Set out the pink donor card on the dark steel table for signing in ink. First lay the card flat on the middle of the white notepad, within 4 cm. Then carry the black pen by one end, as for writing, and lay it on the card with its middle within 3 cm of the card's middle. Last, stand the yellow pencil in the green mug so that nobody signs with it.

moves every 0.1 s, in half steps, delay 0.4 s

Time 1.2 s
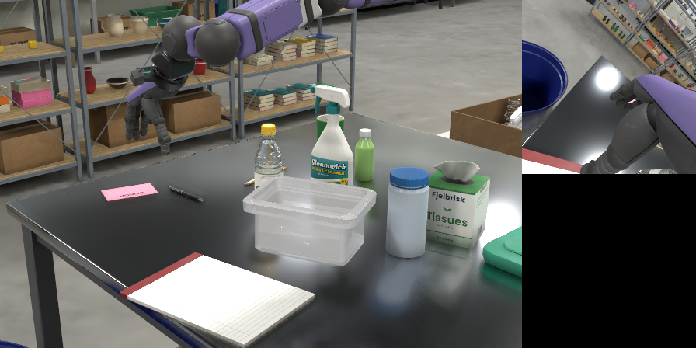C520 R443610595501600501435500576093t515490622i521603619m504605623r487605619l472601598e524542604

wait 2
Ri501500500r500493502l500498501
Ri502500500m501500500r500464501l501481507
Rm502500500r501442485l504457503
Rm502500500r503440464l509440482
Ri501500500r504463462l509453467
Rr503485473
Rl502495488
Rr500499495l502499498
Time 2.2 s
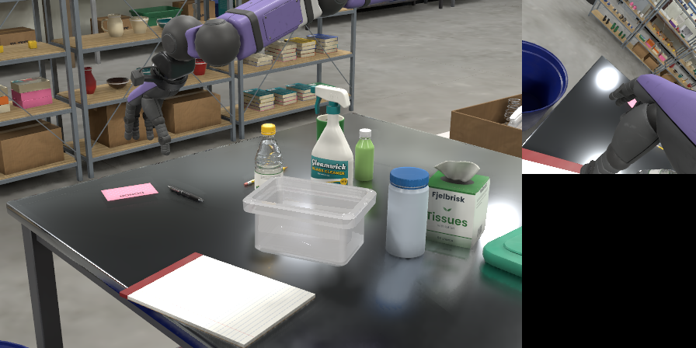C520 R443610595501600501435500576093t515490622i523603619m505605623r487569620l473580605e524542604

R500506500l501499498
R500520500e500520500
R500536500r500500498e500536500
R500548500l501500498e500548500
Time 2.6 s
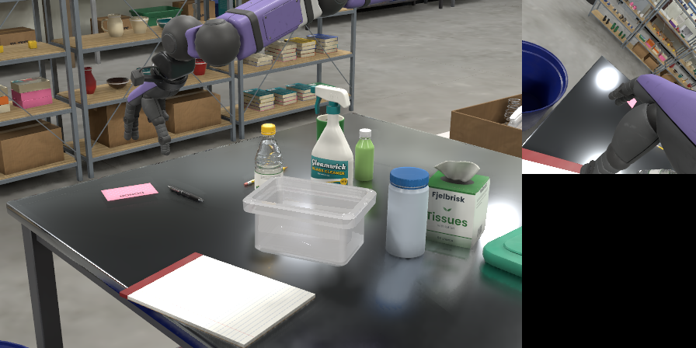C520 R443610595501600501435500576093t515490622i524603619m506605623r491532581l481534574e524542604

R500550500e500550500
R500550500e500548500
R500540500e500542500
R500524500e500528500
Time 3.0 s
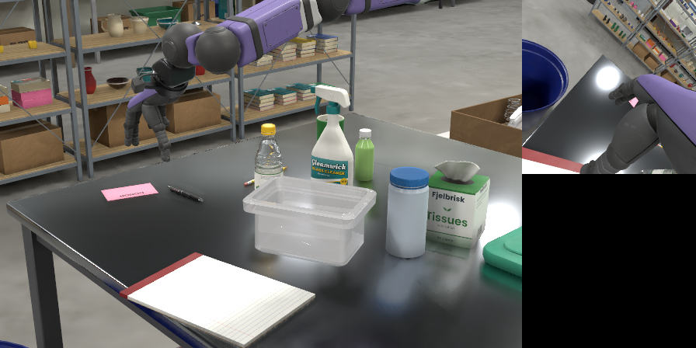C520 R443615595501600501435500576093t515490622i524603619m506605623r491532579l481532572e524546604

hold
hold
hold
hold
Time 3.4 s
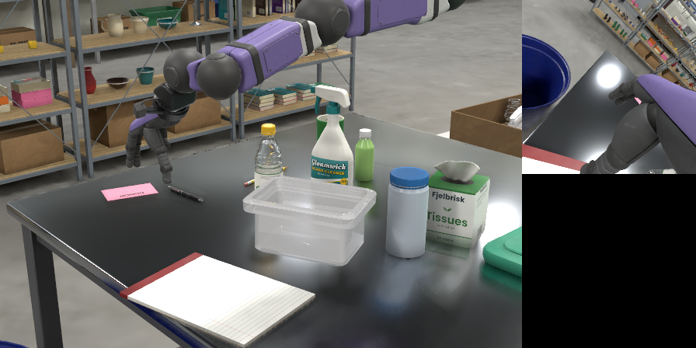C520 R443625595501600501435500576093t515490622i524603619m506605623r491532578l481532571e524557604

hold
R481510519504506511500t500505500i500496501m500495500
R462520541509512524500
R449526561509514534500t500505500i500497501m500495500
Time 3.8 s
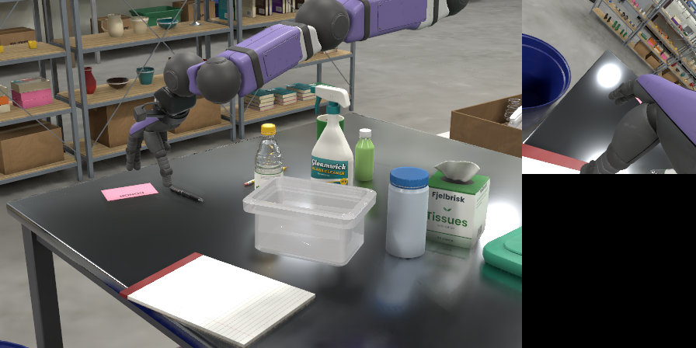C520 R443626595501600501435500576093t515490622i524603619m506605623r491532578l481532571e524558604

R441526568510516540500t500505500m500495500
R443524572512516544500i500496501
R444514566509514546500
R454514568507512546500i500497501
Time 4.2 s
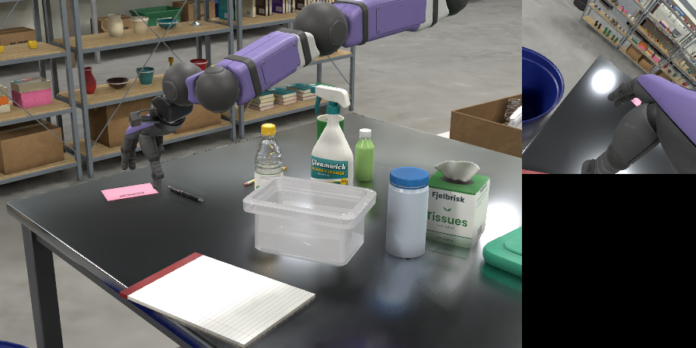C520 R437628601490599505440490579091t515495622i524600620m506601623r491532578l481532571e523560605

R456508566507510548500
R461506569505510549500
R463502571503508547500
R465506586499506532500
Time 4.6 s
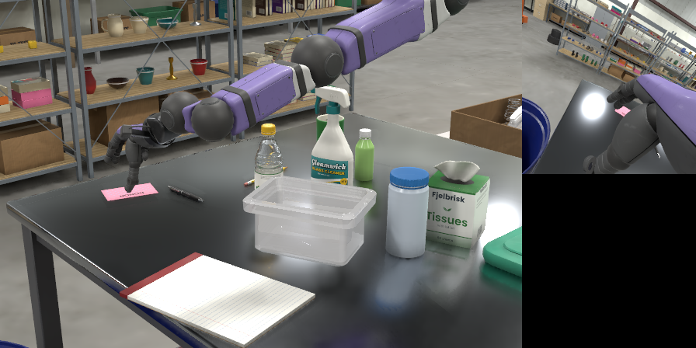C520 R426632615464592514454470583083t515498622i524597621m506597623r491532578l481532571e522576611

R465514598496504516500
R466524604495502495500
R469536601493500477500
R473540601491498464500
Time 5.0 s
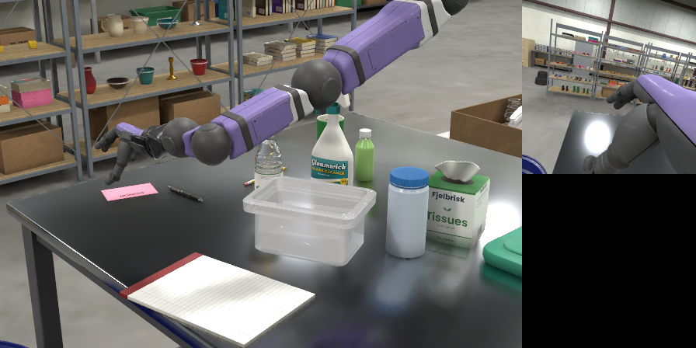C520 R415633632434572520475453585082t515499622i524596622m506597623r491532578l481532571e523590618

R479544602490494458500
R487544603490490458500
R495544604492486460500
R505542604491486462500
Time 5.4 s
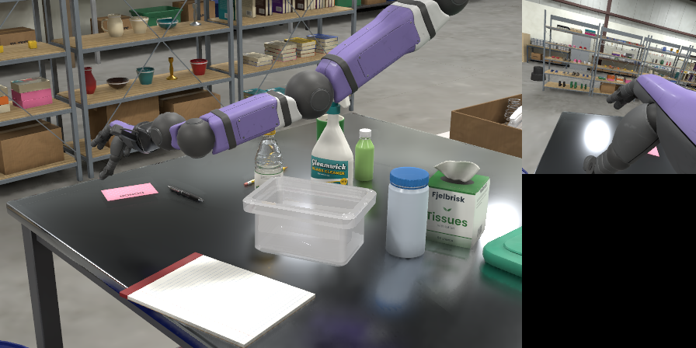C520 R408639654440578518473459587082t515499622i524596622m506597623r491532578l481532571e520598632

R511540605491484462500
R517536604489484464500
R525536603491484468500
R528530587492486475500
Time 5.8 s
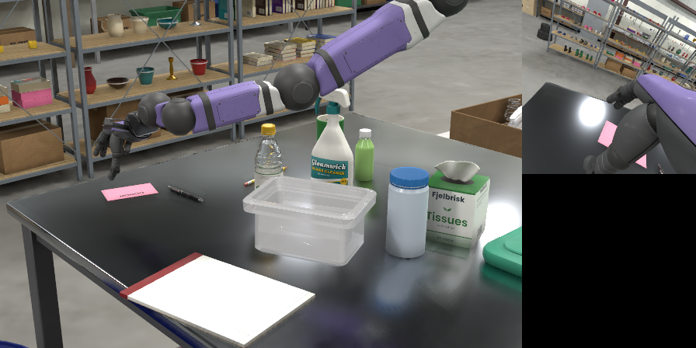C520 R407649676466594508456476587082t515499622i524595622m506597623r491532578l481532571e514598646

R526522569493488481500
R515510537496494489500
R506504513499498496500
hold
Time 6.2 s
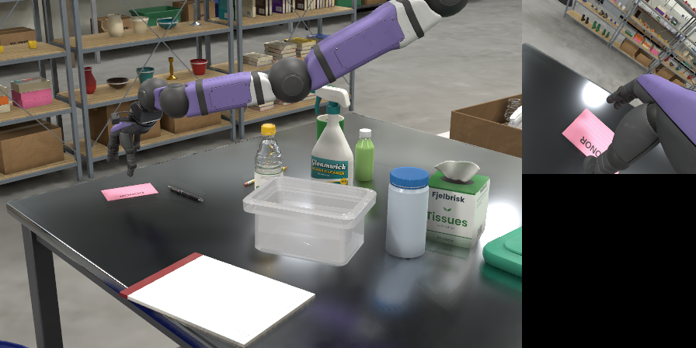C520 R412657697490599499443495582082t515499622i524595622m506597623r491532578l481532571e512597662

hold
R502516500
R504532501
R508546501500502500500
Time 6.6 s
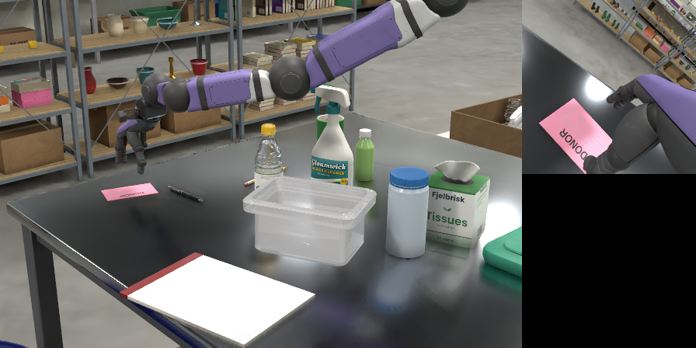C520 R415659704497600496439502579082t515499622i524595622m506597623r491532578l481532571e512598669

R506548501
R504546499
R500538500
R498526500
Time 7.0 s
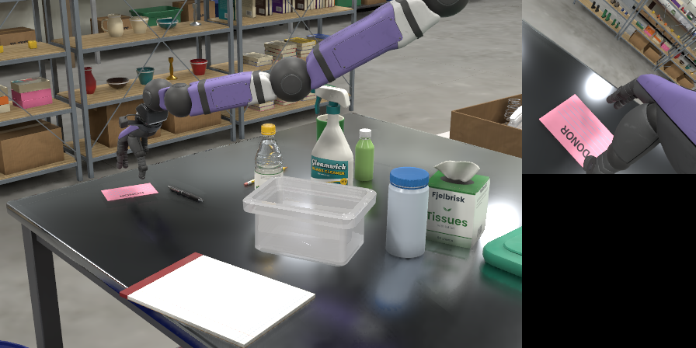C520 R416664704497600496439502579082t515499622i524595622m506597623r491532578l481532571e513599669

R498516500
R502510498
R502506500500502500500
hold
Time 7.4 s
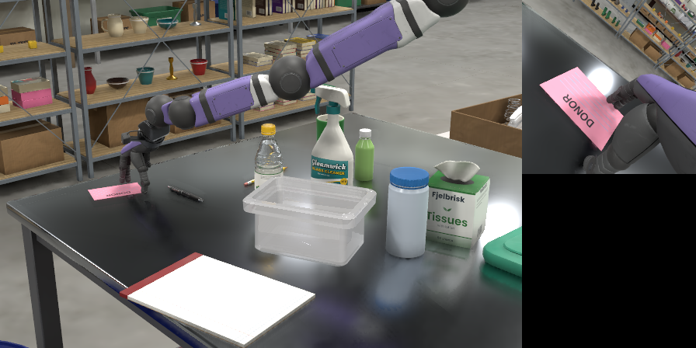C520 R416673704497600496440501580082t515499622i524595622m506597623r491532578l481532571e512598670

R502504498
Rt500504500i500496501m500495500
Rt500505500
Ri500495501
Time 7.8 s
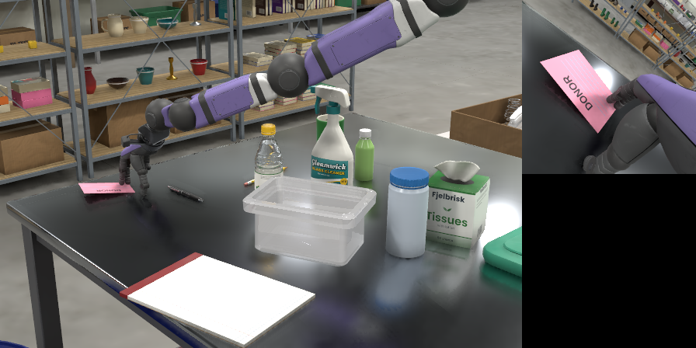C520 R416674704496600496440500580082t515499622i524595622m506596623r491532578l481532571e511597670

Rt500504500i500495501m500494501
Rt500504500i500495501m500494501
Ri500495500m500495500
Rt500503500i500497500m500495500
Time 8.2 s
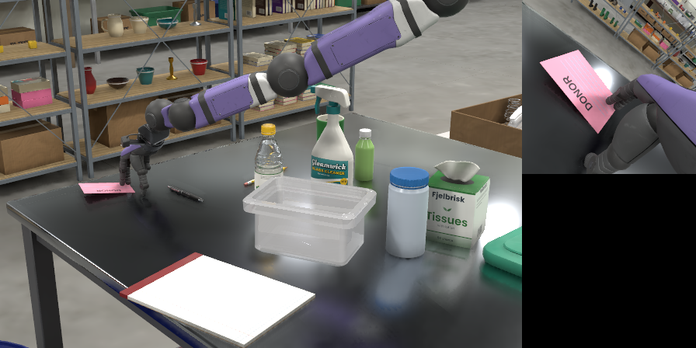C520 R416674704496600497440500580076t515502622i524592622m506593622r491532578l481532571e511596670

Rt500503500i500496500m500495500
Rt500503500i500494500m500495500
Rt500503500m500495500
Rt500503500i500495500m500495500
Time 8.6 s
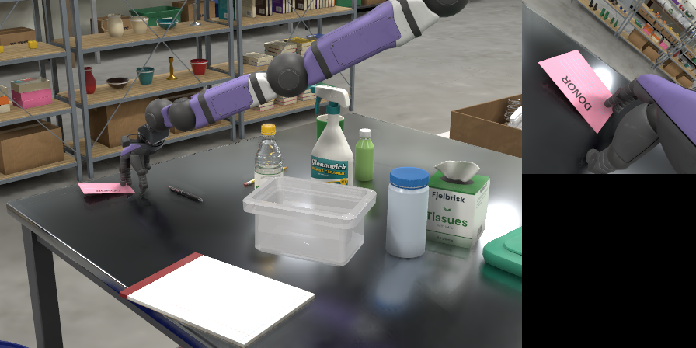C520 R416674704496600497440500580066t515507622i524587623m506588623r491532578l481532571e511596670

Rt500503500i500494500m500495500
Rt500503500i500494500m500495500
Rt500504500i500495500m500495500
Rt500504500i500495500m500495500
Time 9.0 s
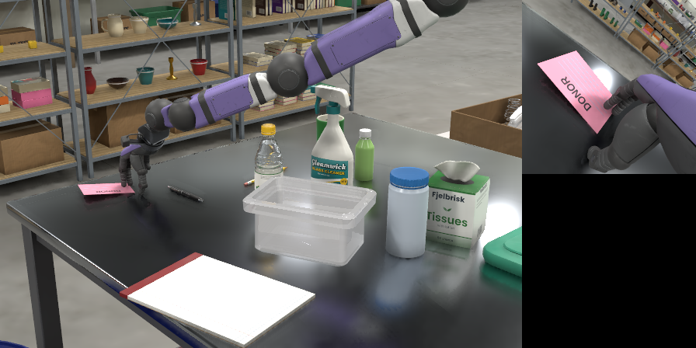C520 R416674704496600497440500580058t515510622i524583623m506583623r491532578l481532571e511596670

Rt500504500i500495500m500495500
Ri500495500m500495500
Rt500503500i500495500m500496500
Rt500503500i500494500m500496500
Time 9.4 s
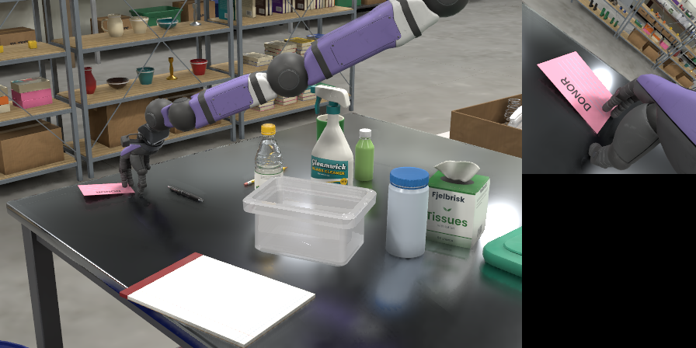C520 R416674704496600496440500580048t515515622i524577623m506577623r491532578l481532571e511596670

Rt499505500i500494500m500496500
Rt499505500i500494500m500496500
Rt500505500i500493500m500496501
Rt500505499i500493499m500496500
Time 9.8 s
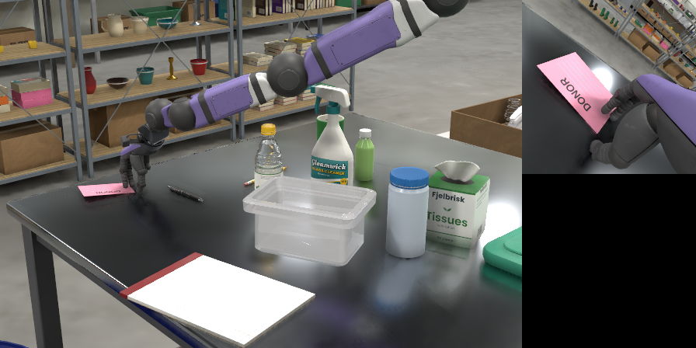C520 R416674704496600496440501580038t516518622i524572623m506571623r491532578l481532571e511596670

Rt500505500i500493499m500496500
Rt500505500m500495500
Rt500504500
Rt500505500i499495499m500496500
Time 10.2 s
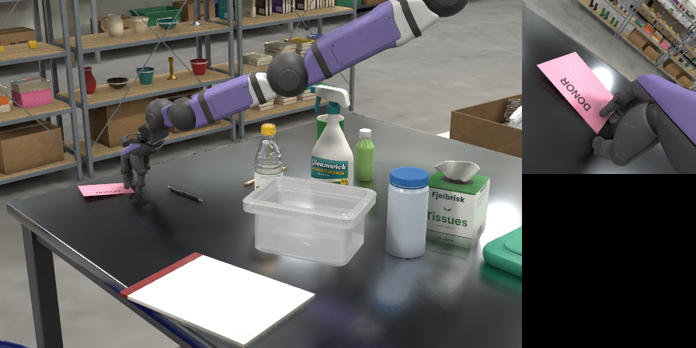C520 R416674704496600496440501580027t515524622i524565623m506566623r491532578l481532571e511596670

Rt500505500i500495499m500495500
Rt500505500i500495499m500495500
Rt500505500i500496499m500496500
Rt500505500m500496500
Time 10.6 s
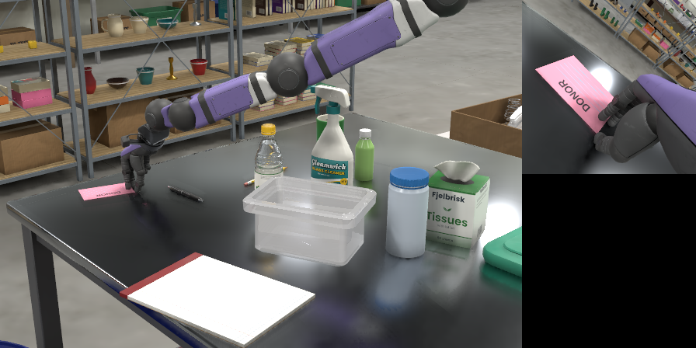C520 R416674704496600496440501580016t515529622i524559622m506561623r491532578l481532571e511596670

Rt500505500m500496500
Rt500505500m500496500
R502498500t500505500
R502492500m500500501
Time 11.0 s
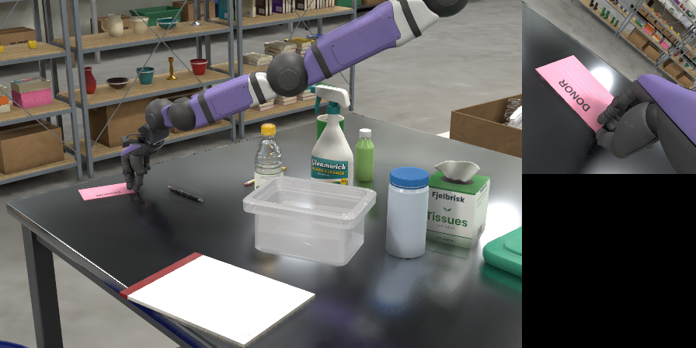C520 R416674704496600496440501580004t515536622i524553621m506556623r491532578l481532571e511596670

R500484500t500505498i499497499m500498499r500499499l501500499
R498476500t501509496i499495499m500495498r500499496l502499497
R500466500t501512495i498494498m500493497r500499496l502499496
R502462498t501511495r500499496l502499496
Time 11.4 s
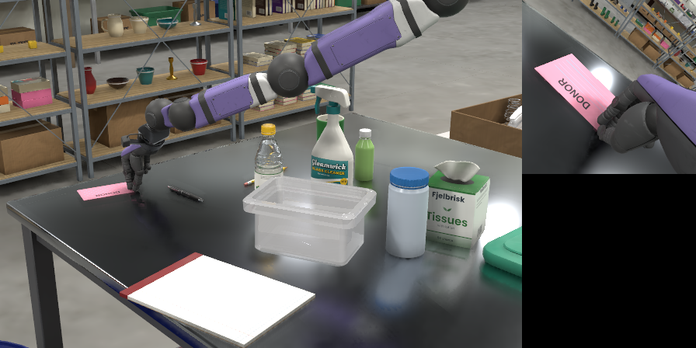C520 R416674704497600496440501580000t515541622i524552620m506552623r491532578l481532571e511597670

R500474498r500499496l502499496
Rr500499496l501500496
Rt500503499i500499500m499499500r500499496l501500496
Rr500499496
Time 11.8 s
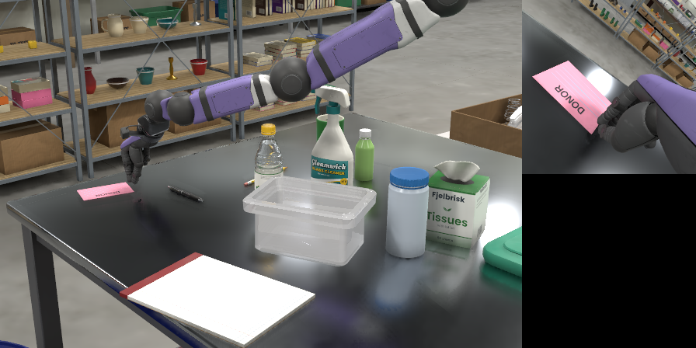C520 R416668704497600496440501580000t515543622i523550620m507550622r491531575l482531567e513599670

Rt500503499m499500499
Rt500493501i502509502m501510501r500500499l500500502
Rt499473503i503526504m501524503r500501503l500501506
Rt500462501i501536502m500540500l500501505
Rt500466499i500531500r500501503l500500503
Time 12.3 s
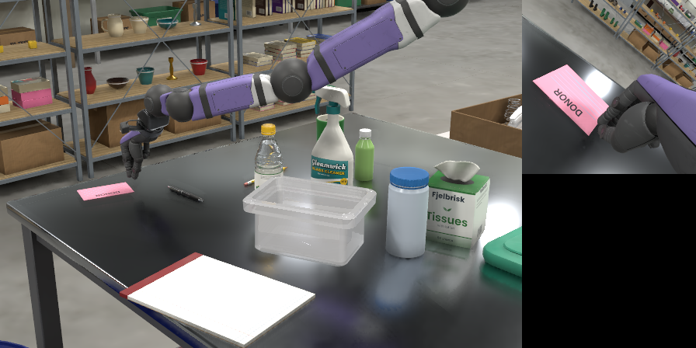C520 R416666704497600496440501580000t515542622i523551620m506551623r492529570l483531561e513599669

Rt500479498i498520498m499520498r500501503l500500502
Rt502492498r500501503l500501502
Rr499501503l500501502
Rt500500499l500501504
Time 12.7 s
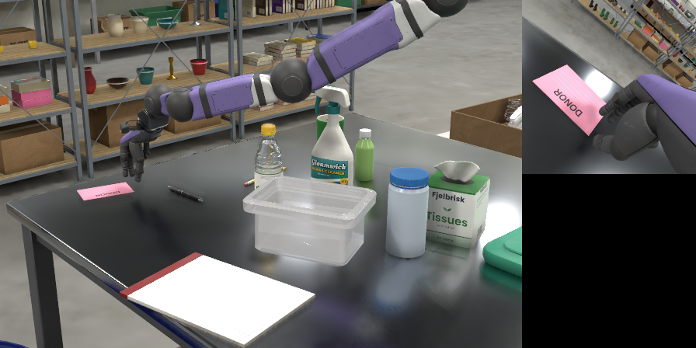C520 R416666704497600496440501580041t515519625i526575624m507575625r492530573l483531565e513599669

hold
Rm500500499
R497502493498502502500
R494502485493504505500
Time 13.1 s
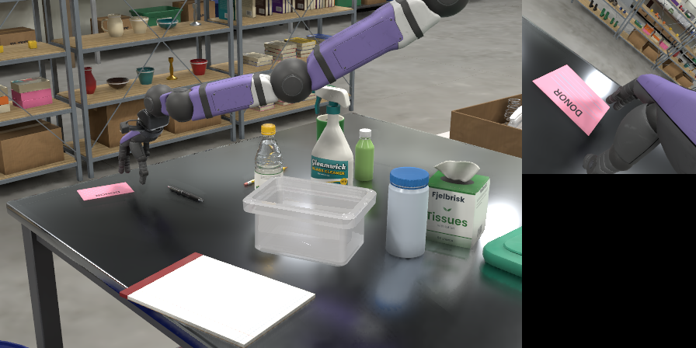C520 R416666704497600496440501580080t516500622i524595622m506595623r492531577l482532567e513599669

R491504476491506507500
R490506472489508508500
R488504470489510508500
R490504472489510508500
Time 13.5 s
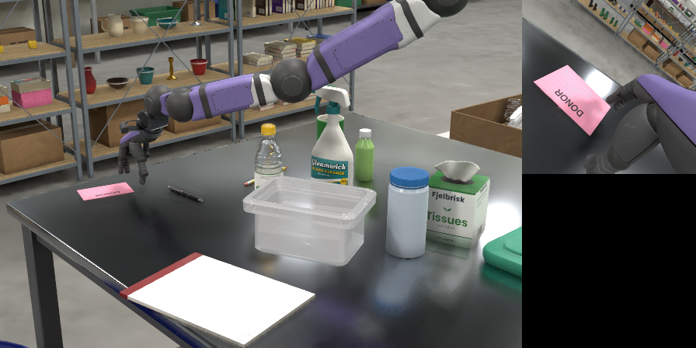C520 R416666703496600495441502581080t515500622i524595622m506595623r491532578l482532570e513599669

R489504476489508506500
R495506481491506505500
R496502487
hold
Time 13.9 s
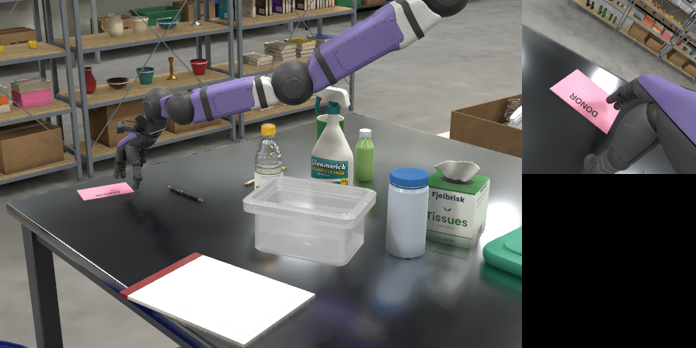C520 R413667697489599487446505584080t515500622i524595622m506595623r491532578l482532570e514600668

hold
hold
R500508500
R500516500
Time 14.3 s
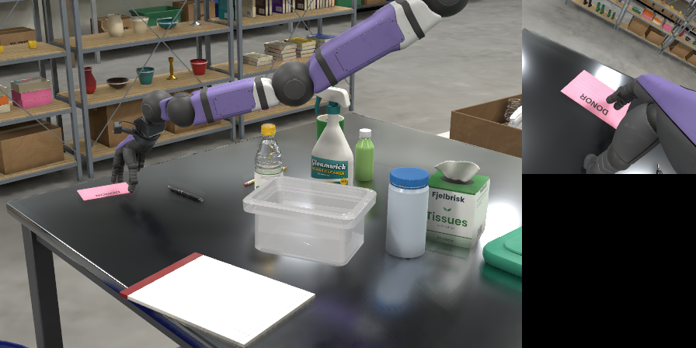C520 R412668693486597483449507586080t515500622i524595622m506595623r491532578l482532570e514601667

R502520500
R502520500500500502500
R502518500
R500512500
